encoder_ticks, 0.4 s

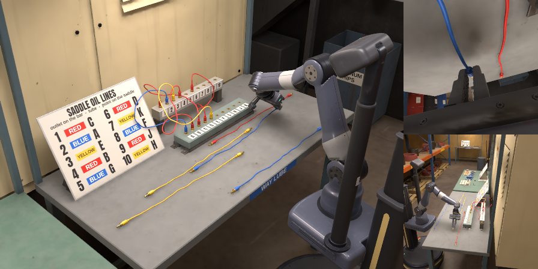R joints -1 33 81 -45 67 -79, 553 -135 910, 10 -65 -75, 99 15 0, 10. Torso joints 368. Base. Camera -729 1205 1937, 68 -49 -54, -59 -81 0
2036,2428,2966,1537,2812,1152,10,368,0,0,2048

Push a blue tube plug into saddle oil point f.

2057,2451,2718,1860,3050,1130,0,368,0,0,2048
